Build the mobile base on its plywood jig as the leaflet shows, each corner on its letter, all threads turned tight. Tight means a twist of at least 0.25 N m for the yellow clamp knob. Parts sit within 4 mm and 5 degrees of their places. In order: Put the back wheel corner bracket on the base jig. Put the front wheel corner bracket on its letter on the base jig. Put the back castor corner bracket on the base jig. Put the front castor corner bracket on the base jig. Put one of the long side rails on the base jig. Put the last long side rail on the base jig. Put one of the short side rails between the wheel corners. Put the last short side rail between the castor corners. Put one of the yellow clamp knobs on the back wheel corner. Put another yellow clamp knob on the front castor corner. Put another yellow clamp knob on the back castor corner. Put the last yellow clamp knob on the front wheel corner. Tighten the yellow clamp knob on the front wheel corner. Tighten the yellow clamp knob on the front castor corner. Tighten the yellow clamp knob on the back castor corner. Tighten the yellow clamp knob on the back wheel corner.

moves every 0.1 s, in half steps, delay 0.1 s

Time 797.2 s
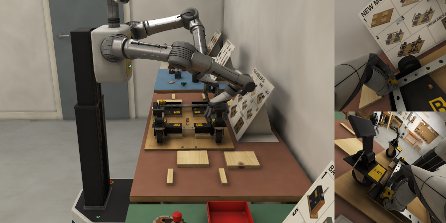C519 R553652650500600500400500494035t514524634i526575635m507575635r489544571e510566625 L556651739500600500400500493012t516466635i526443635m505433636r489454560e528544803

Rt500503500i500495500m500495500 Lt503467487
Rt500503500i500495500 Lt503467487
Rt501503500i500495500m500495500 Lt503467487
Rt501503501i499500500m500501500 Lt503467487
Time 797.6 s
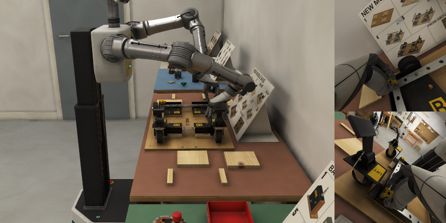C519 R553652650500600500400500494028t515526634i526570635m507571635r489544571e510566625 L556651739500600500400500492012t516466635i526443634m505433636r489454560e528544803

Rt500504499i499497499m500498499 Lt503467487m501518492
Rt501515496i499492497m500493497r500500497 Lt503467487
Rt502525492i498486496m499487495 Lt503467487
Rt502527491i498484495m499485494r500500497 Lt503467487
R499498502500504500500t502528491r500500497 Lt503467487
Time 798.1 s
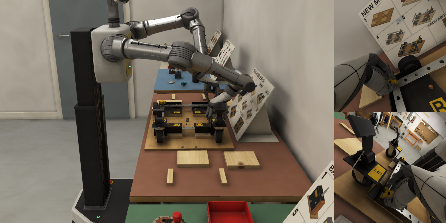C519 R553652651500600500400500494024t515529634i525568635m506569635r489544569e510566625 L556651739500600500400500492012t516466635i526443634m505433636r489454560e528544803

R499498504500526500500t502528491i498484495r500500497 Lt503467487
R499496504500550500500t502528490i498485495r500500497 Lt503467487
R499498504500562500500t502528490m500485494r500501497 Lt503467487
R499498502500564500500t502528490i498488496r500501497e485512477 Lt503467487
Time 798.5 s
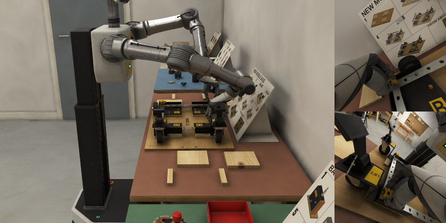C519 R553652651500600500403500522021t515530634i525564634m507569635r489544565e508568622 L556651739500600500400500492012t516466635i526443634m506433636r489454560e528544803

R498498501499566498500t502528491i498491497r500501497 Lt504467487i496512495
R498498499499562498500t502527491r500501497 Lt504467487
R496498495500542500500t502529490i497488496m499484494 Lt504467487
R494498495t503529490i497486495r500501498 Lt504467487
